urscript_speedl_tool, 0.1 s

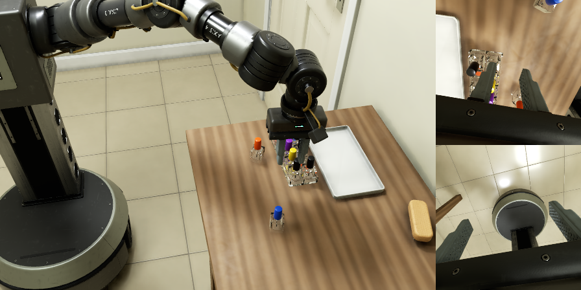R -561 605 534, 0 100 0, -98 0 -18, 110. L 143 686 660, -2 100 -3, -100 -2 -8, 34. Camera 789, -1 70 71, 100 2 0

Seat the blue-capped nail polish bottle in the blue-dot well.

speedl(in_tool([0.000, 0.000, 0.000, 0.00, 0.00, 0.00]), a=5) # right
rq_move(0) # right
speedl(in_tool([0.196, 0.059, 0.033, 0.04, 0.13, 0.36]), a=5) # left
rq_move(175) # left
